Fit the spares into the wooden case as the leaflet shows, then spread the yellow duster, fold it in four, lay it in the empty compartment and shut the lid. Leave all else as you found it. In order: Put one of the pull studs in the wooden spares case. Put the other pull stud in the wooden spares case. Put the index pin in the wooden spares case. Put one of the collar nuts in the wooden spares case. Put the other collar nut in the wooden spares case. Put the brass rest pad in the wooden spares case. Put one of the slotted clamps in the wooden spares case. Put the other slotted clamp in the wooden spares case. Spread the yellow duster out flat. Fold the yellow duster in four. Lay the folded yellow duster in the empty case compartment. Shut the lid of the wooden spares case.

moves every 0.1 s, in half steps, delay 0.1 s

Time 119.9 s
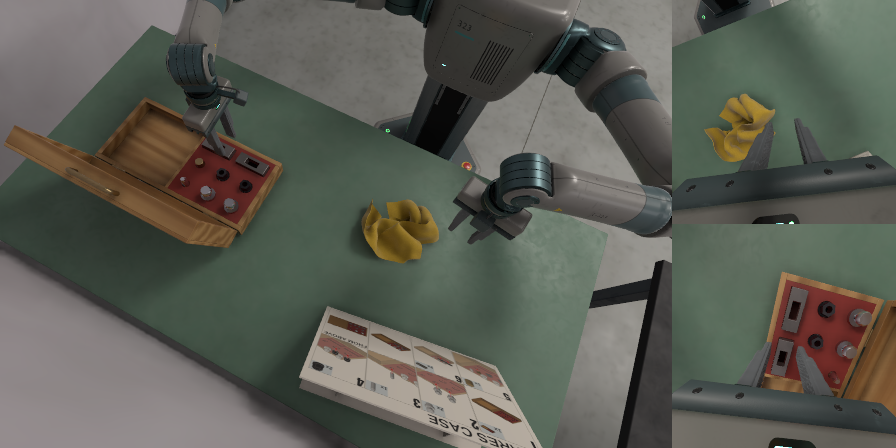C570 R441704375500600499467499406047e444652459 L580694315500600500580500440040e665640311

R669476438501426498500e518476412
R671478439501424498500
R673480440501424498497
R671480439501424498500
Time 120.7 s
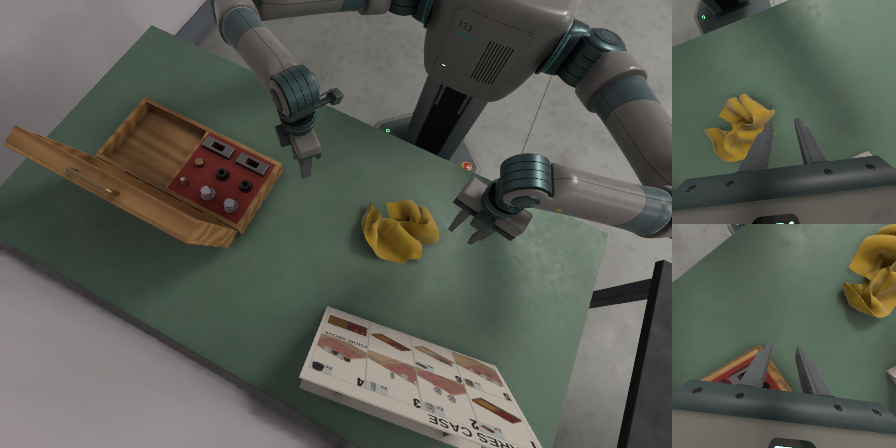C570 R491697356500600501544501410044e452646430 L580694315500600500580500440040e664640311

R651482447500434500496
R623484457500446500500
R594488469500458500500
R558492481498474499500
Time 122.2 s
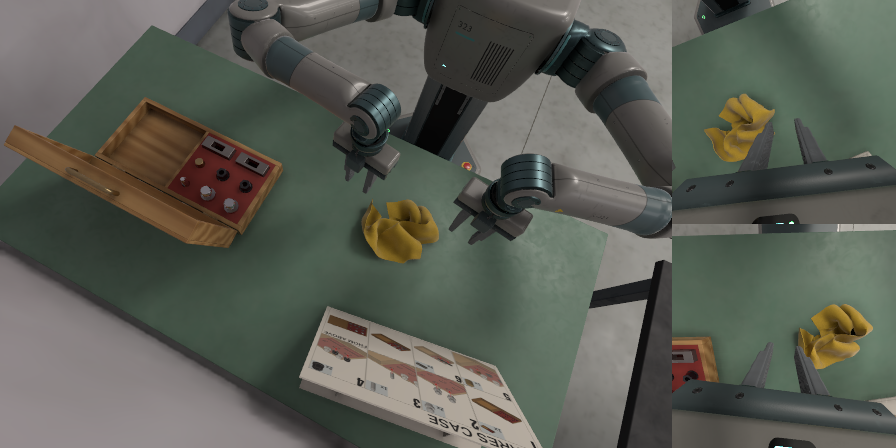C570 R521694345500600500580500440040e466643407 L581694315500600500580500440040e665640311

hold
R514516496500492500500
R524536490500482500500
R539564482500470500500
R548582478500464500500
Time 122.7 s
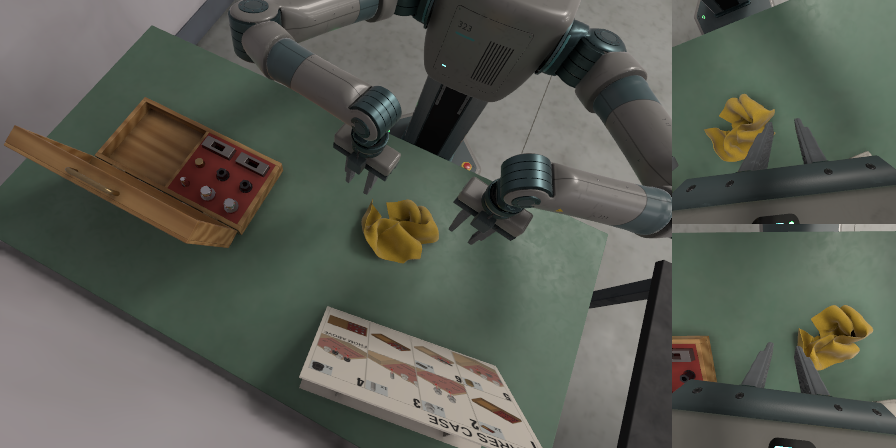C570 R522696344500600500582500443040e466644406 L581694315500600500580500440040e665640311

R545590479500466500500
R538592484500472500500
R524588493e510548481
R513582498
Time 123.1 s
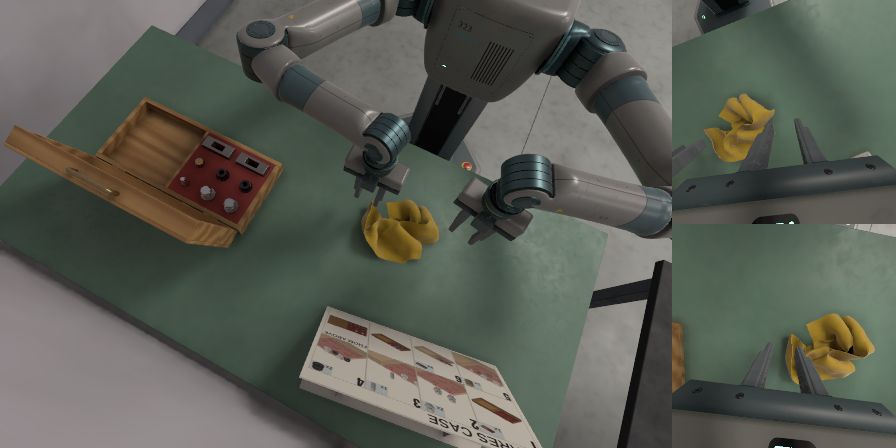C570 R529709341500600501591500458040e469652400 L581694315500600500580500440040e664640311

R506568501
R502552501
R502538501
R499528502
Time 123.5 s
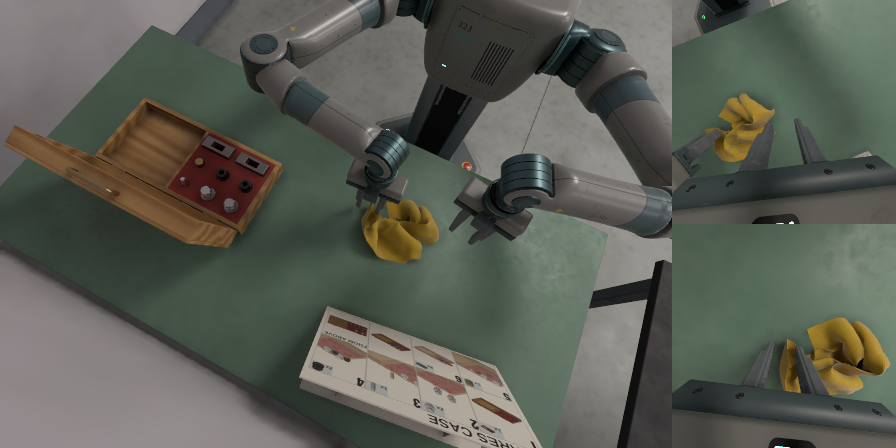C570 R531720340500600501592500461040e470657399 L581694315500600500580500440040e665640311

hold
R499508502
R502502501
hold
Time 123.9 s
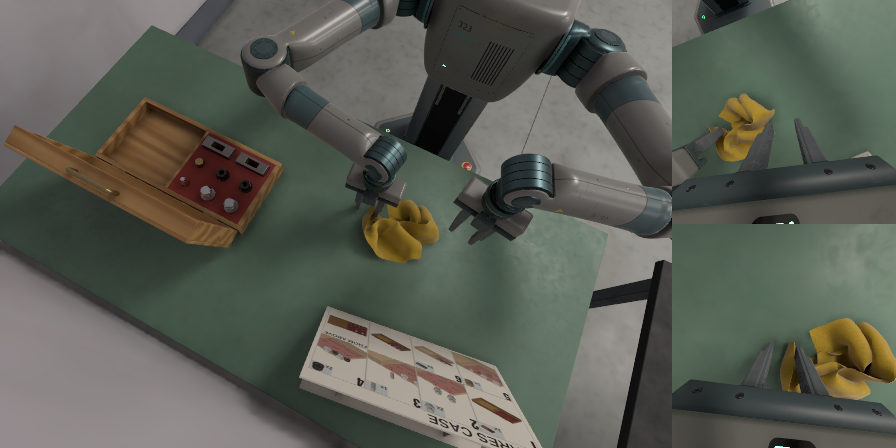C570 R530724340500600501592500461040e469660399 L581694315500600500580500440040e665640311

hold
hold
R501498503500500500460
hold
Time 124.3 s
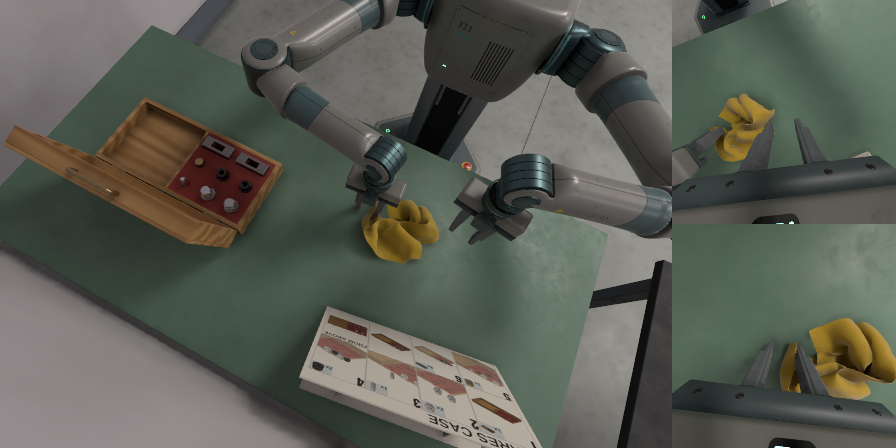C570 R531724340500600501592500461040e470660399 L581694315500600500580500440040e665640311

hold
hold
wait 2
R489480508 L479496518
R479460514 L458494532
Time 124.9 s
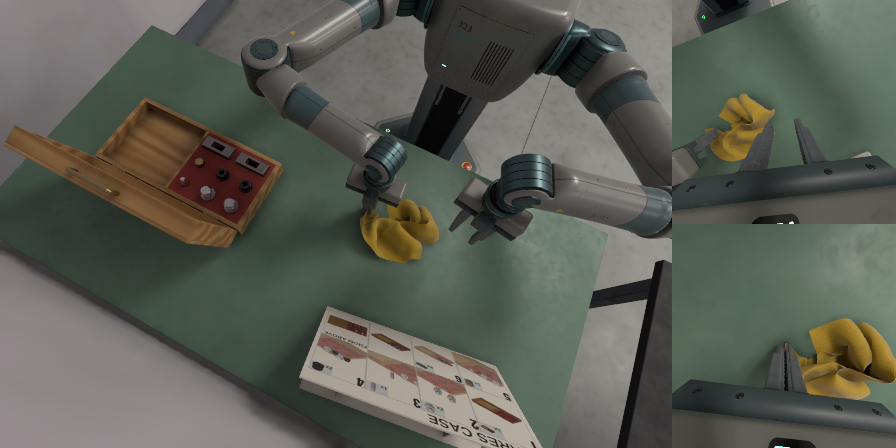C570 R531724340500600501592500461002e470660399 L581694315500600500580500440040e665640311

R462440525 L443492542
R447432535 L444492541
R429442548 L461494531
R416462555
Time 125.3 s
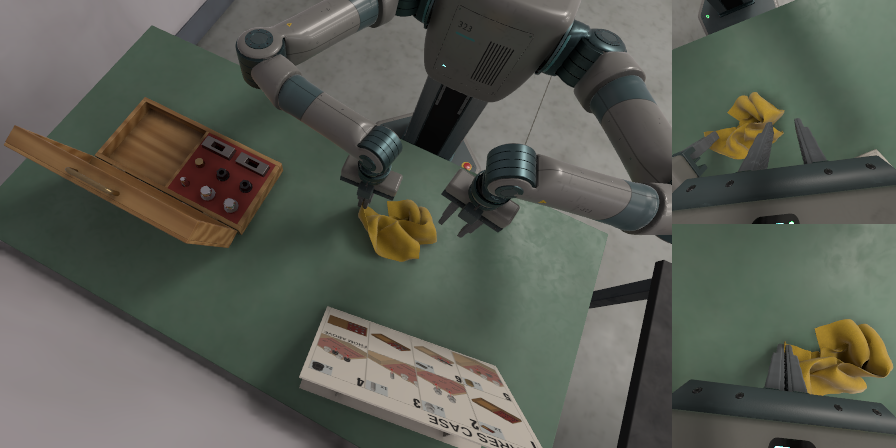C570 R526717343500600500592500461002e466656403 L574693319500600500580500440040e657639311

R409488560
R413510558
R423530550
R437544541
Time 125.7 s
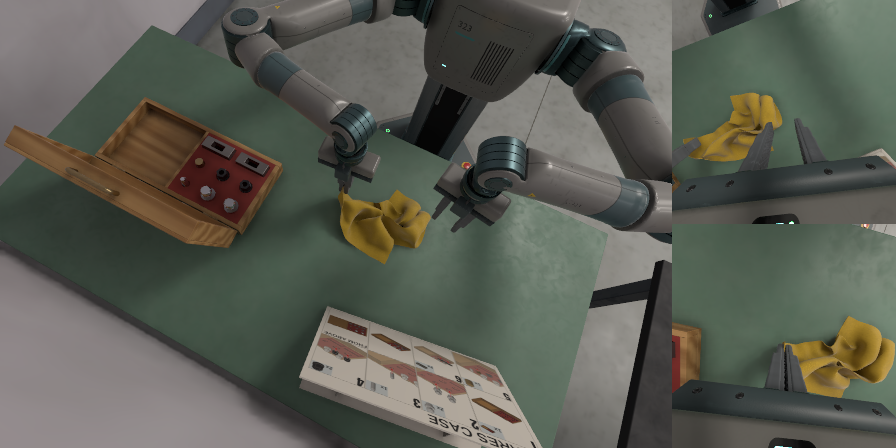C570 R511714352500600500592500461002e456656418 L571693322500600500580500440040e654638311

R453550532e475526548
R467546523
R481532515
R491516509500500500538
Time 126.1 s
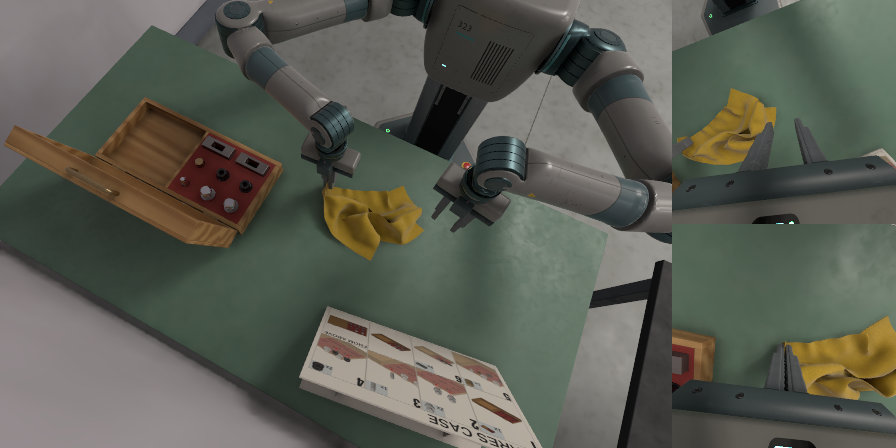C570 R504721357500600501592500461002e453659424 L571693322500600500580500440040e654638311

hold
hold
hold
R501494503
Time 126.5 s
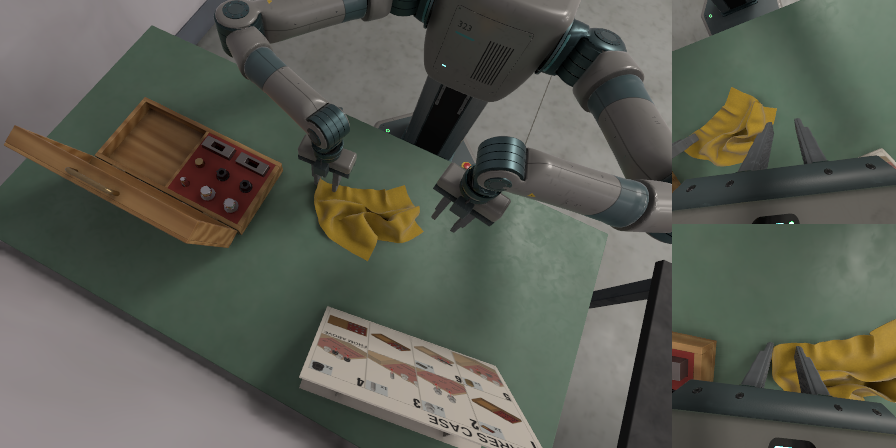C570 R503723358501600501592500461040e453660426 L571693322500600500580500440040e654638311

R498474504
R494450506
R495430504
R498424504500506500500
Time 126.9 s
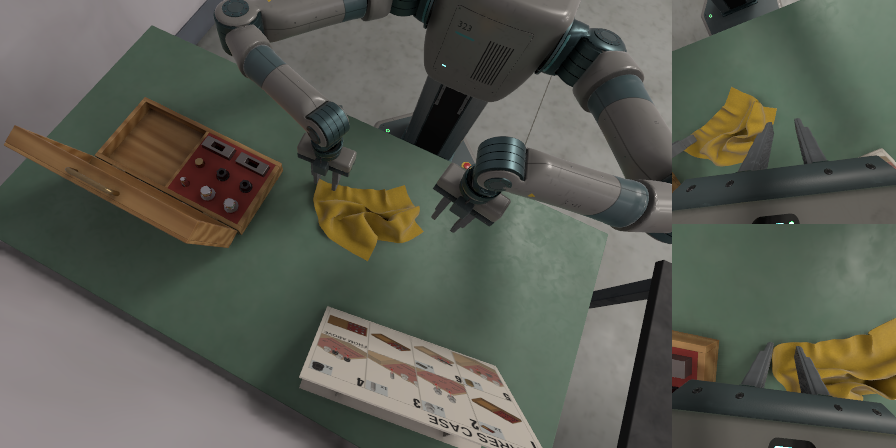C570 R502720358500600501592500461040e452659426 L571693322500600500580500440040e654638311

R503434499499526502500
R506448497500550500500
R509460496500568500500
R510464494500576500500e508472489
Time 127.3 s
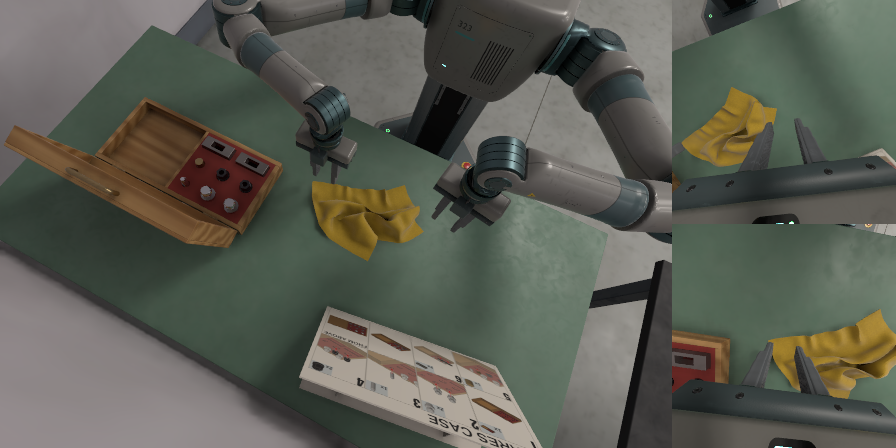C570 R502710358500600500588500452040e453654426 L571693322500600500580500440040e654638311

R513468493500580500500
R514468491499580502500
R515470492500582500500
R515470490499582502500
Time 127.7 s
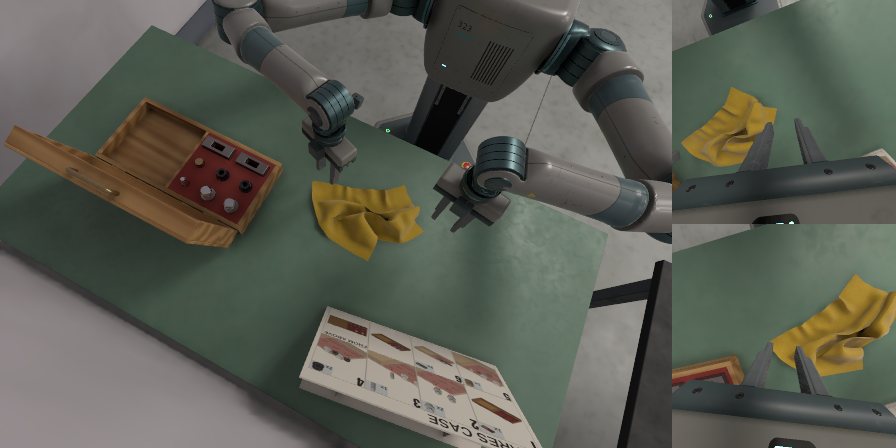C570 R504705357500600500557500418040e454649424 L571693322500600500580500440040e654638311

R516470491500582500500
R516472491500580500500
R516470491500580500500e513472484
R516470491500580500500
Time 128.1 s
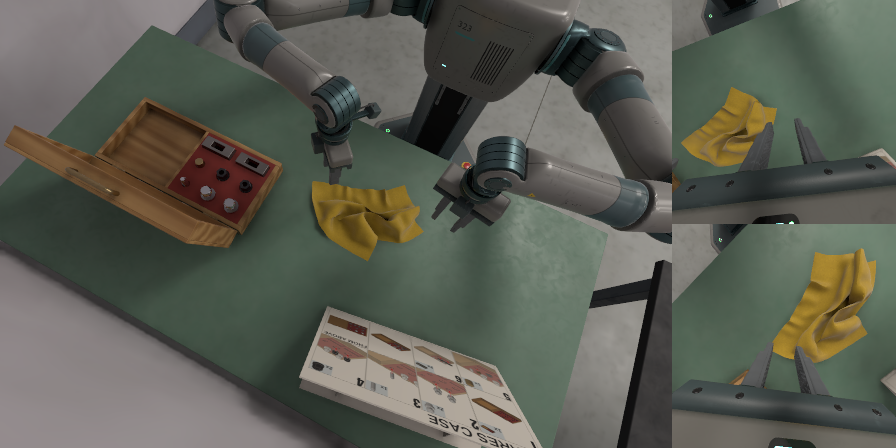C570 R506700355500600500517500401040e456645422 L571693322500600500580500440040e654638311

R516470491500580500500
R517470489500580500500
R516472491500580500500
R515472490499576502500
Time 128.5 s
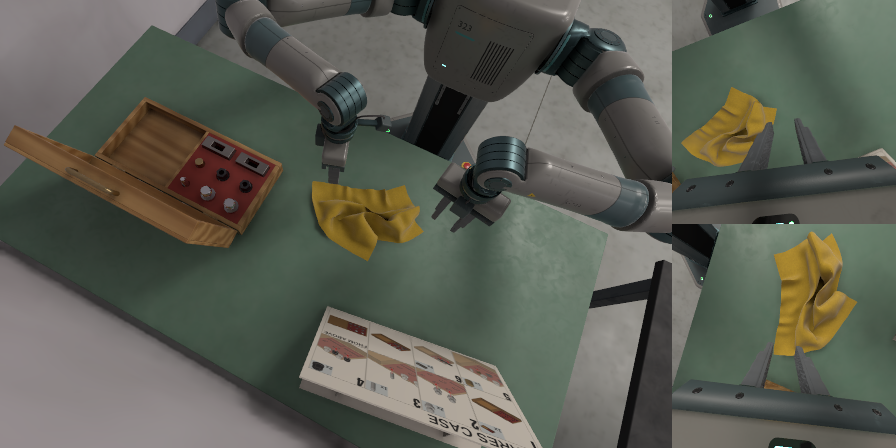C570 R508697353500600500480500402040e458642420 L571693322500600500580500440040e654638311

R512478495499556502500
hold
R504494500
R502496501498504499500
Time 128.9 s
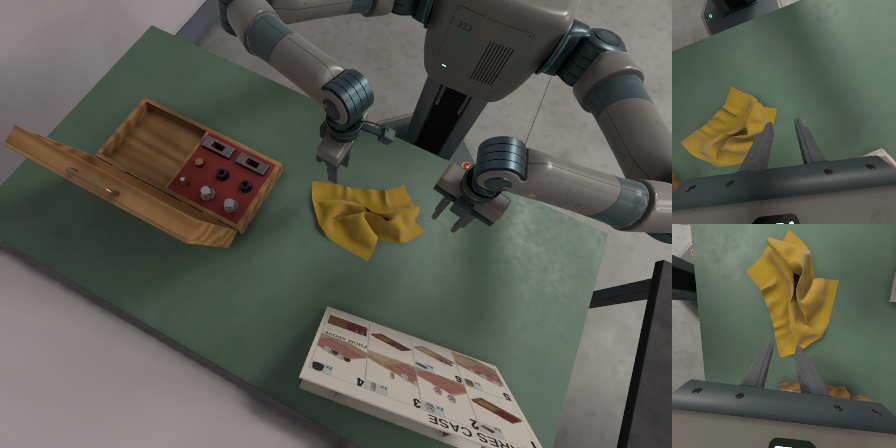C570 R510693352499600500449500414040e459638418 L571693322500600500580500440040e654638311

R502498501
hold
R501500503500500500500 L500500504
R493512505500506500500 L492508519500496500500
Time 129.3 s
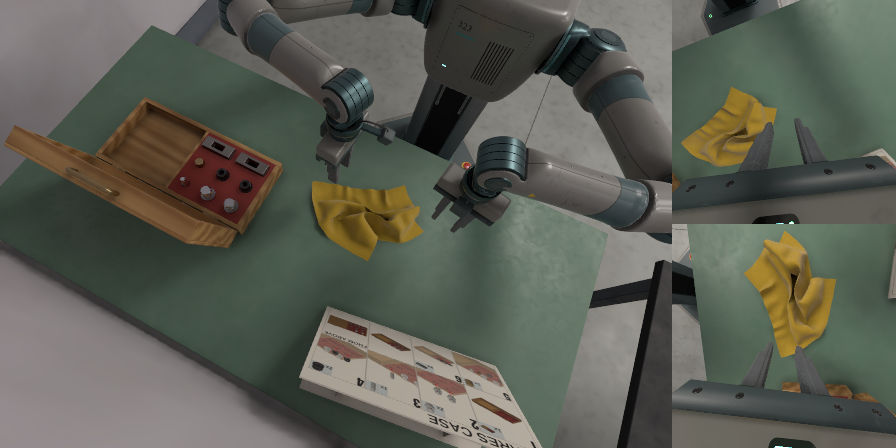C570 R510693352500600500447500415040e459638419 L571693322500600500580500440040e654638311

R482526508500514500500 L483518536500494500500
R470544513500524500500 L470532561500490500500
R459558517500532500500e476530532 L457544584500486500500
R450570521500540500500e472536539 L447556603500482500500
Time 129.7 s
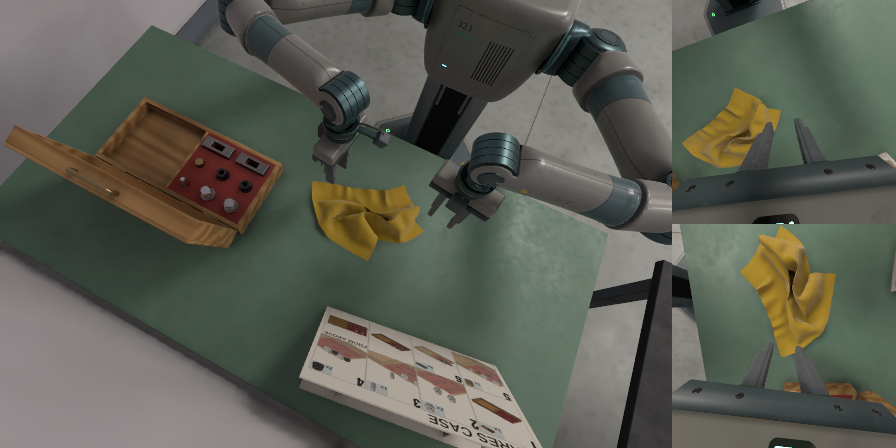C570 R508696353500600500442500418040e458640420 L569695326500600500581500442040e652639311

R448576520500542500500e475536539 L441564618500478500500
R456576519500536500500 L440568620500478500500
R467576514500528500500 L444566613500478500500e406518515
R481570510 L457566588500484500500
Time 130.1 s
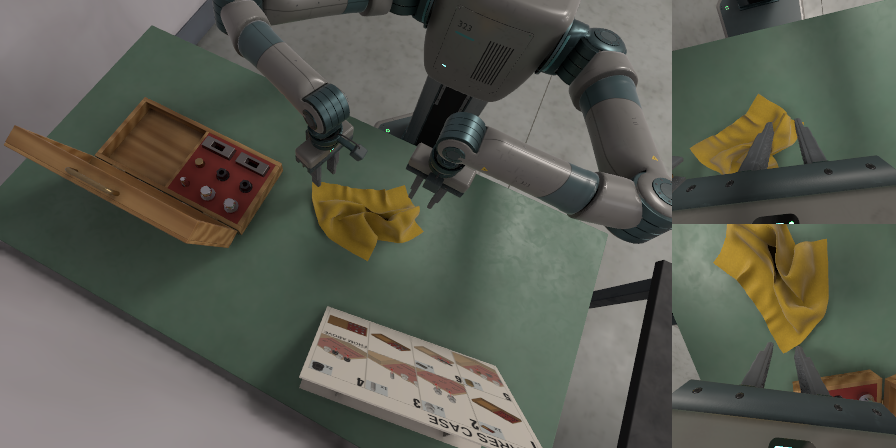C570 R500708355500600500427500432040e454646426 L560704342500600500587500451040e639641312

R490568506 L471570562
R496560503 L485574537502494501500
R502552501 L494572520
R502540501 L498560508
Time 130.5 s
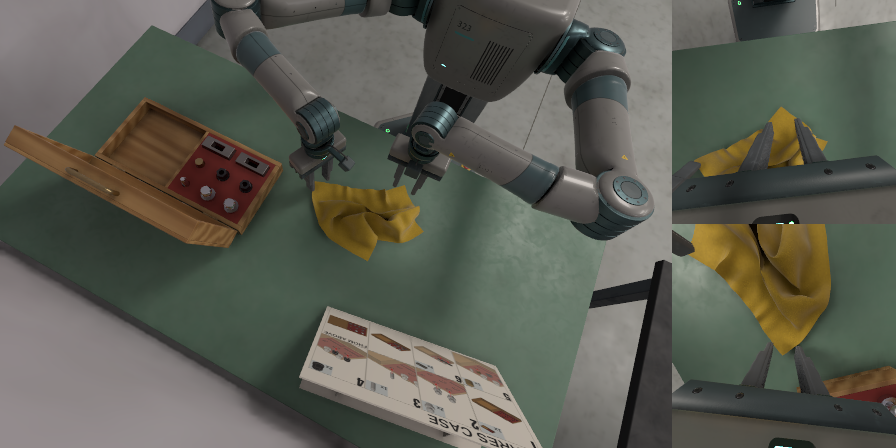C570 R497719357500600500422500437040e452651428 L554715353501600500590499457040e628645314

R504530502 L503548504
R502522501 L503534504499500502500
R502518501 L502526501
R502512501 L502516501
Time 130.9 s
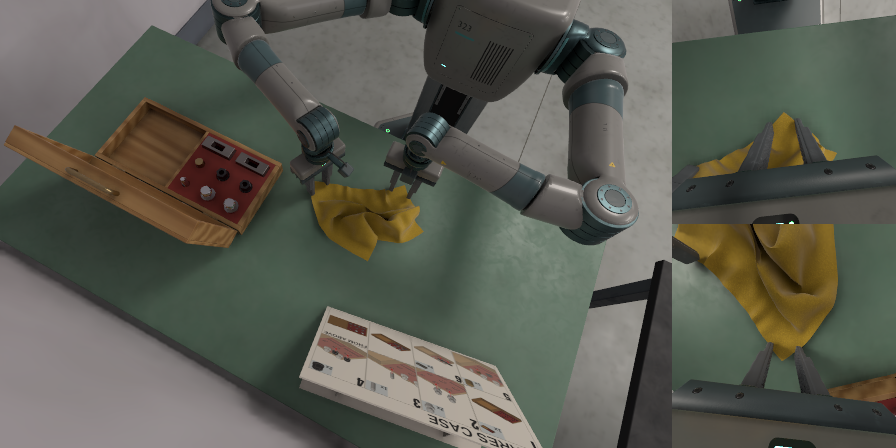C570 R497725357500600500422500437040e452654428 L554724354501600500591500458040e627651313

hold
hold
hold
R502506501 L502506501
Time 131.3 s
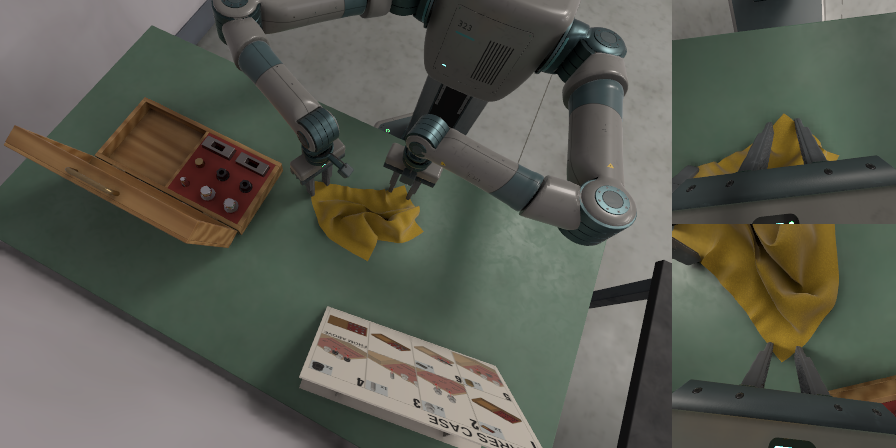C570 R497725357500600500422500437040e452655428 L554725354500600500591500458040e627652313

R502508501500500500490 L502508501500500500490
R502508501500500500490 L502508501500500500490
R502508501500500500490 L503508499501500498490
R502508501500500500490 L504508500501500498490
R502508501500500500490 L504508500501500498490
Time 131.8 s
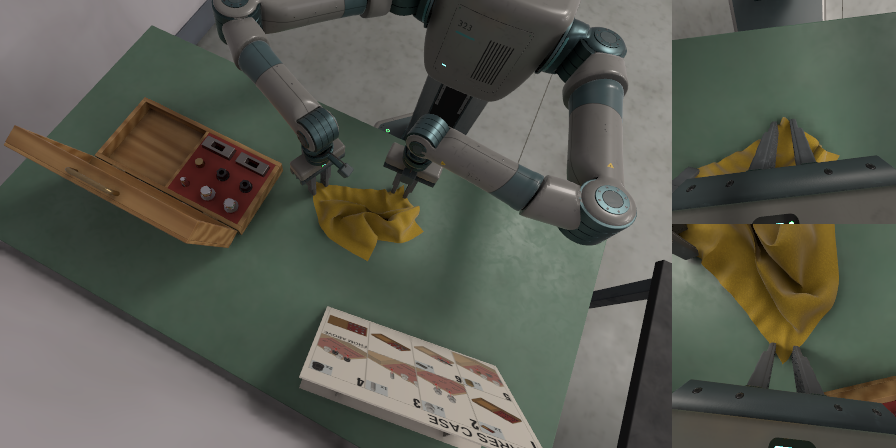C570 R497725356500600499422500437029e452655428 L553725354499600499591500458023e627652313

R501508503500500500490 L504508500500500500490
R501508503502500501491 L502508501500500500494
R501508503502500501494 L502508501500500500494
R501508503502500501495
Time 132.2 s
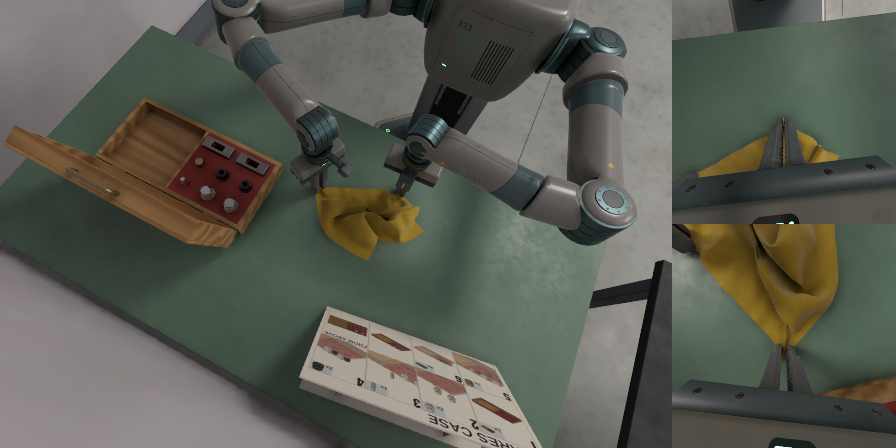C570 R498725356501600499422500437011e452655428 L554725354500600499591500458005e627652313

hold
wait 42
R502488501500502500497 L503486499500506500497
R502468501499504502500 L503462499498510499500
R501438498496508503500 L502428496496516500500
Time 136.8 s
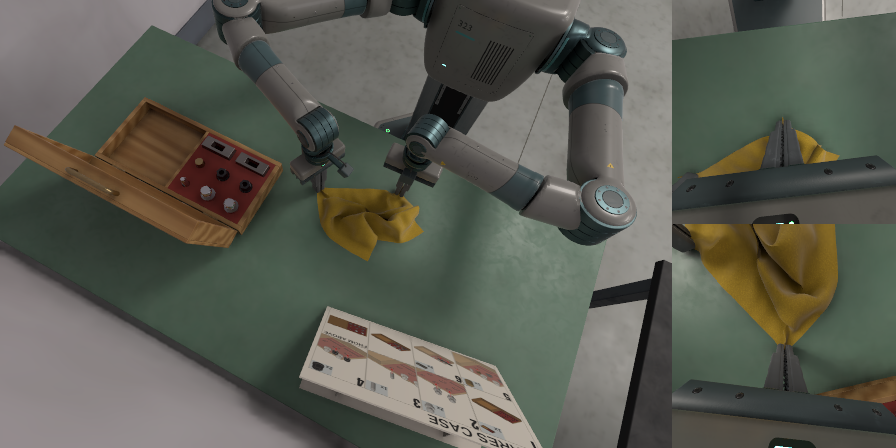C570 R497725357500600499422500437003e452655428 L554725354500600499591500458002e627652313

R502412496494510503500 L502398492493520501500
R500396491492510502500 L501382480493524501500
R499392481494510503500e510444494 L498380461493526501500
R497390464494512503500e517442482 L492380430491528500500
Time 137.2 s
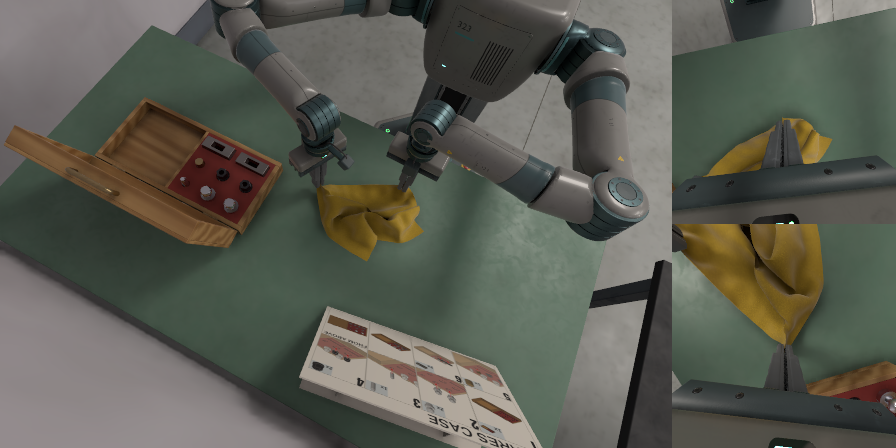C570 R497715356499600497419497441003e452650429 L553713353499600497586499449002e628644314

R495386445492514502500e525436470 L488382403491530500500
R493382428492514502500e533440456 L487386380489532499500
R490380413489516503500 L485388367488534501500
R487382402489516503500 L484392360488536501500
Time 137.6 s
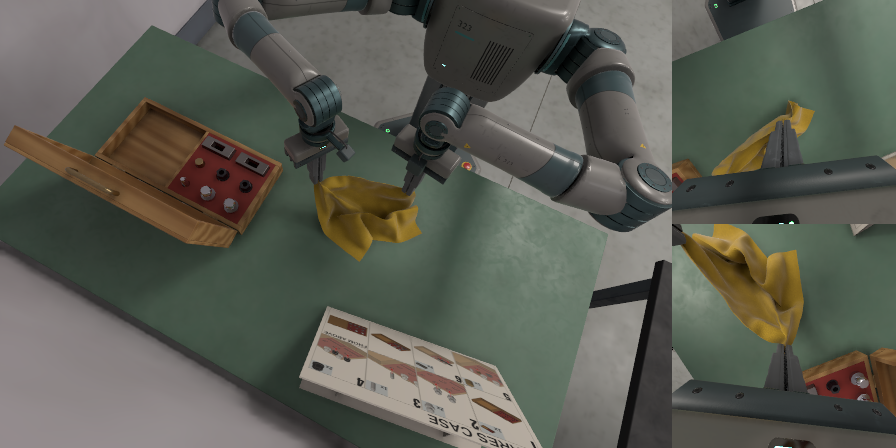C570 R496698349498600493416495446003e455641426 L552695340499600493577497437002e631634315

R488384396488516505500 L483392357488536501500e508460511
R487384393488516505500 L483394355488536501500e501460514
R487384393488516505500 L483394355486536501500
R487382393488516505500 L482394356486536501500
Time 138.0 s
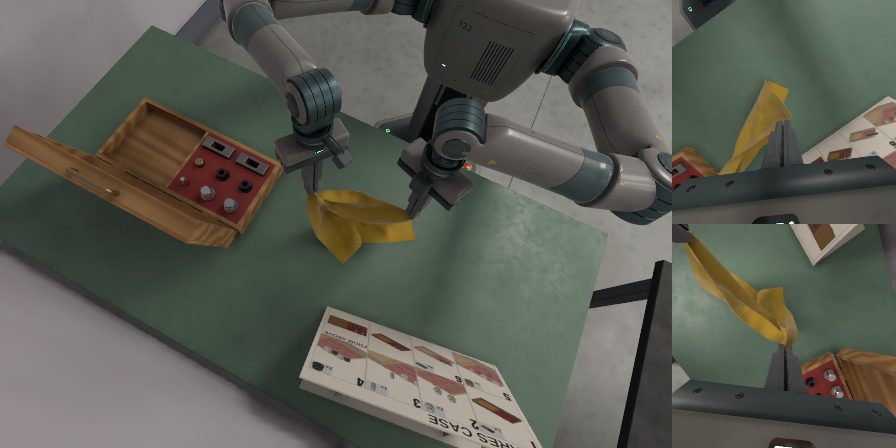C570 R494680333496599489412491454003e462632416 L549678319497599489564493423002e633628317

R486384395488516505500 L482394356486536501500
R486388399488516505500 L481396361486534501500
R487398405488516505500 L484400364486532501500
R489410419490514506500 L486410382487530502500
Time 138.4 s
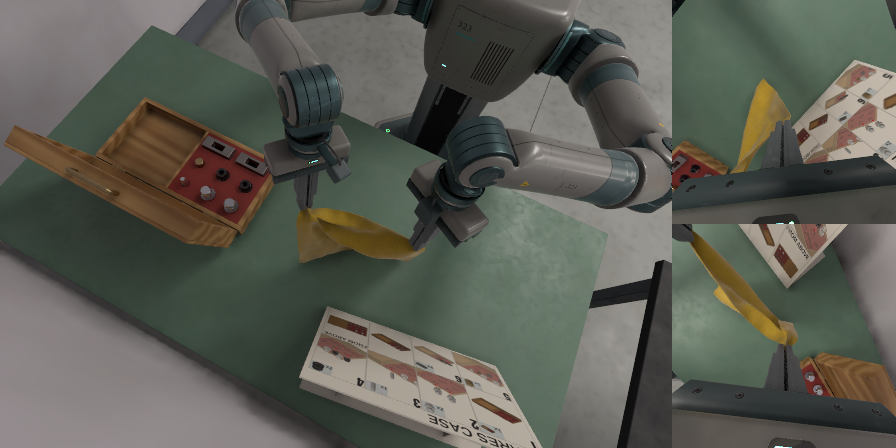C570 R491663317493598484408488462003e474623405 L546663296494599484548489413002e630622320

R491424432491512504500 L488424399488526501500
R493440449493508505500 L491442423490520502500
R497460467 L494460447491514500500
R507488499499504502500 L507488488496508498500e489492508
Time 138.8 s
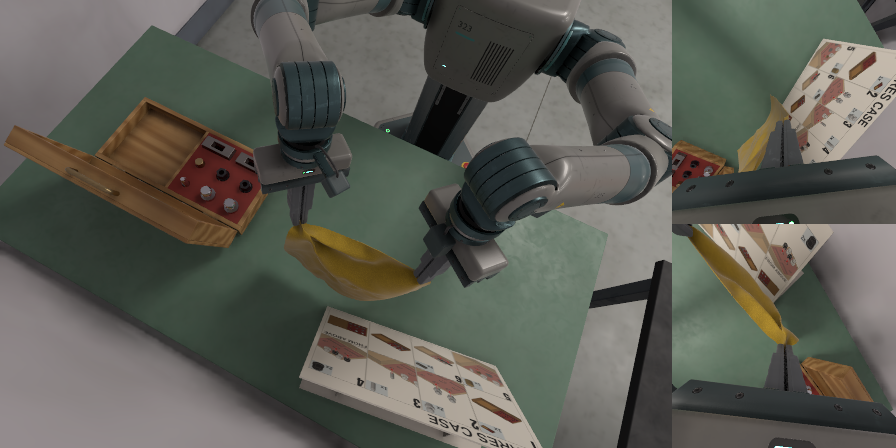C570 R490650305491598481406485469003e486617397 L543650279490598481535485408002e621618325

R521514534503502499500 L520514526502504496500
R536540569509502496500 L538540565507502495500
R548558593513500493500 L548558592513500493500e573528462
R554574606514500491500 L555574604514500494500e583524463
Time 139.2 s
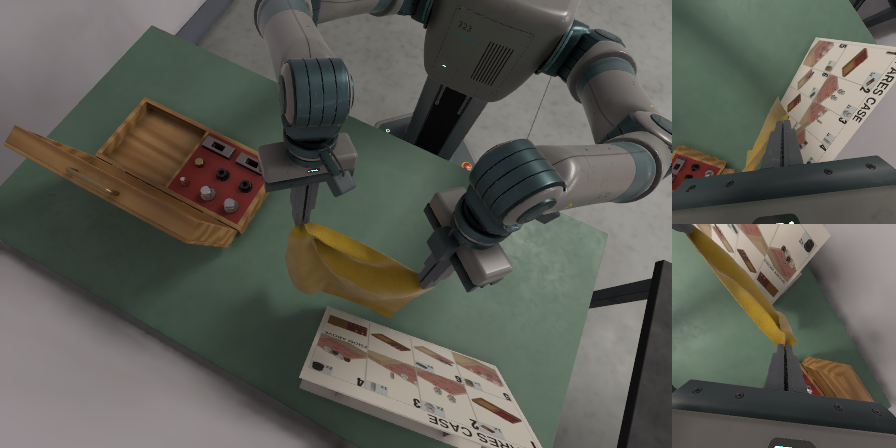C570 R493651309490598482406485470003e482617400 L546651282491598481532484406002e627618322

R556584612514500491500 L557586610515500492500e581524468
R555594609513500493500e434544551 L557596610514500494500e576530468
R554600606513500493500e441544546 L554604606514500494500e566542470
R552606603510500494500 L554608603512500495500
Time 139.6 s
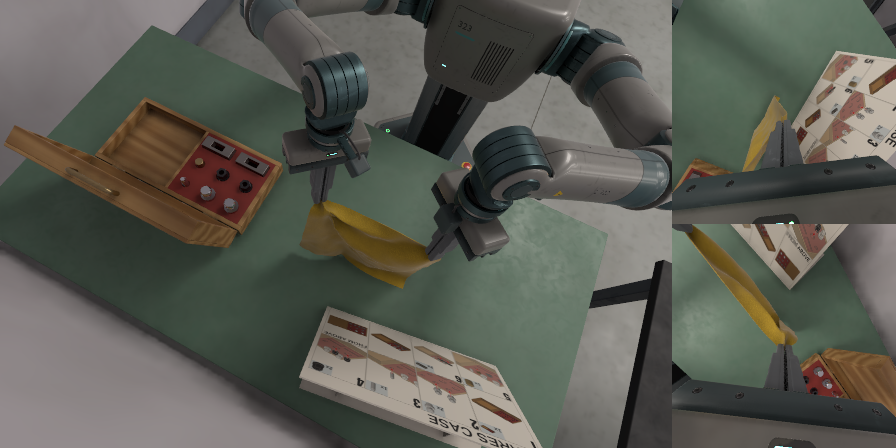C570 R500662323493599487406489469003e474622406 L553662295494599486531488406002e637620319

R551608600510500494500 L552608598512500495500
R551610600510500494500 L551608600
R551608600510500494500 L551608600511500497500
R551608600510500494500 L551608600509500496500
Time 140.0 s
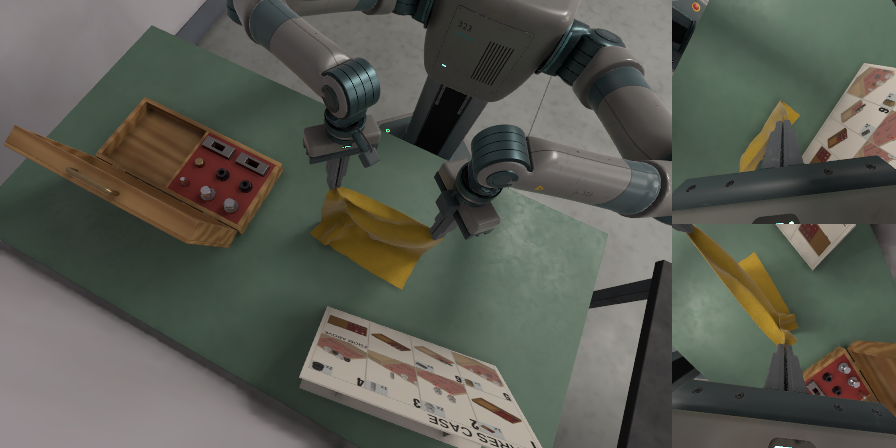C570 R507678337495599491405492469003e466629413 L561679310496599491531492405002e647627315

R550608597510500494500 L550608597511500497500e532550483
R550608597 L550608597510500494500e522552484
R550608597507500495500 L550608597509500496500e521550486
R552604598507500495500 L549606599509500496500
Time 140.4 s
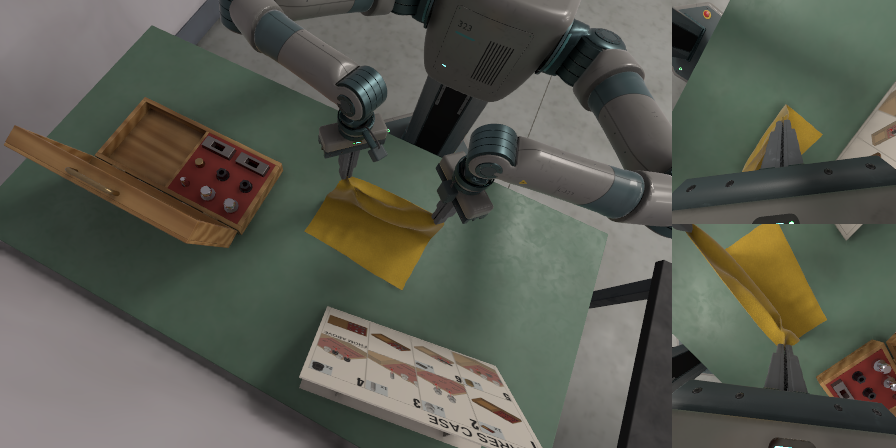C570 R515695352497600496405496468003e460637418 L568695325498600494531495405002e652635312

R550600597509502496500 L550600597509500496500
R547590591507500495500e484544512 L547590591e508568486
R542578583 L543578584
R540568578504500497500 L540566578
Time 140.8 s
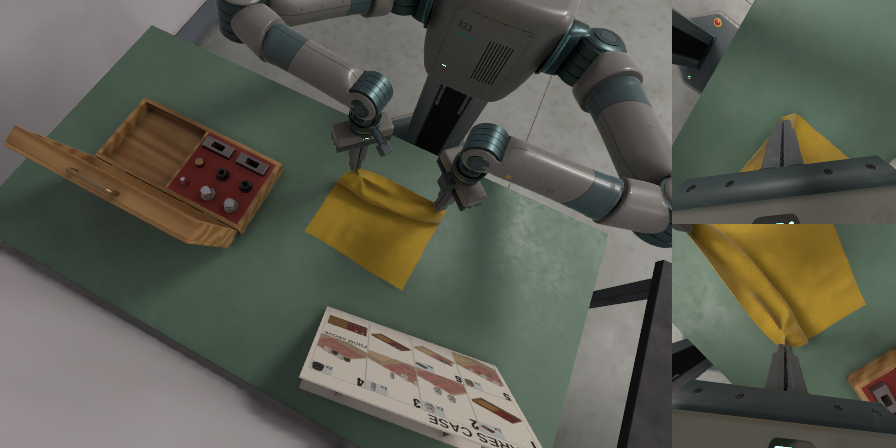C570 R522711366499600499405498469003e457644420 L575711339500600498531498405002e654643310

R539560575 L538558573503500499500
R534550568 L535550566
R529540556 L529542556
R520526538 L520528538
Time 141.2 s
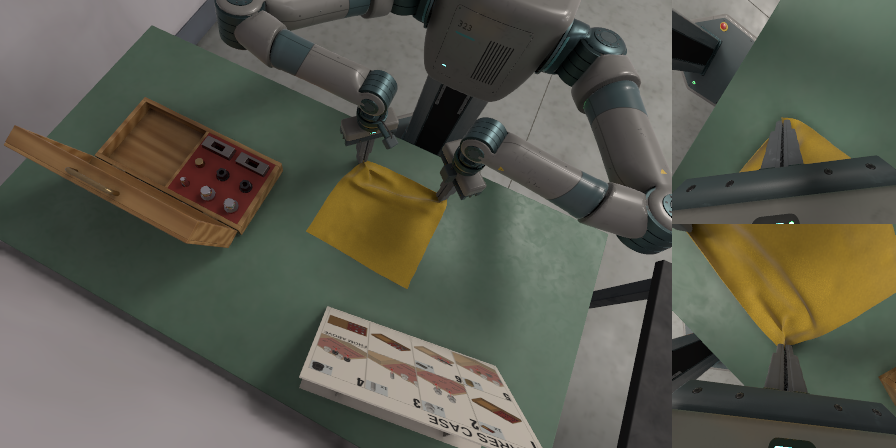C570 R528721378499600500405500468003e456649421 L581721351501600499531499405002e654650309

hold
hold
hold
hold
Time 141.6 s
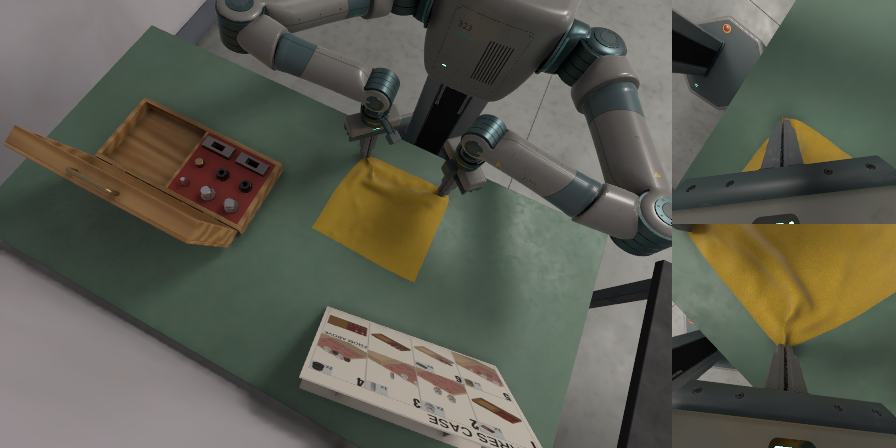C570 R530725382500600501405500468003e455651421 L583725355501600500531500405002e653652309

hold
hold
R502496501500500500537 L501496503500500500538
R501492503 L503492504
R498474508 L509474505
